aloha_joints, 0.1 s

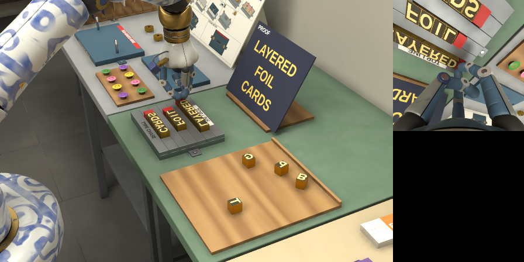R joints 5 56 22 65 -20 62 -48, 651 72 38, 2 1 -100, 41 91 2, 13, tips 0 28 101, 6 3 145, -8 4 145. Torso joints 540. Base. Camera -186 -734 689, 62 56 -54, 65 -76 -4
[0.082, 0.974, 0.386, 1.133, -0.353, 1.082, -0.841, 0.09, 0.000, 0.028, 0.101, 0.006, 0.003, 0.145, -0.008, 0.004, 0.145, 0.540, 0.000, 0.000, 0.000]

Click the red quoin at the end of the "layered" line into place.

[0.076, 0.994, 0.379, 1.126, -0.357, 1.085, -0.841, 0.12, 0.000, 0.028, 0.100, -0.001, 0.009, 0.145, -0.004, 0.013, 0.147, 0.538, 0.000, 0.000, 0.000]
